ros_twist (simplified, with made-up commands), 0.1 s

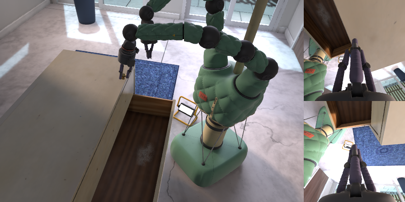R 420 -306 939, -3 11 -99, 93 -36 -7, 5. L 633 -222 936, 15 -10 -98, 80 -57 18, 30. Camera 1100 679 1692, -43 -59 -68, -83 56 5

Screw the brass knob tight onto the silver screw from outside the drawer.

right_twist: {linear: {x: 0.000, y: 0.000, z: 0.000}, angular: {x: 0.00, y: 0.00, z: 0.00}}
right_gripper: {position: 0.000}
left_twist: {linear: {x: -0.019, y: 0.242, z: -0.015}, angular: {x: -0.12, y: 0.23, z: 0.17}}
left_gripper: {position: 0.000}
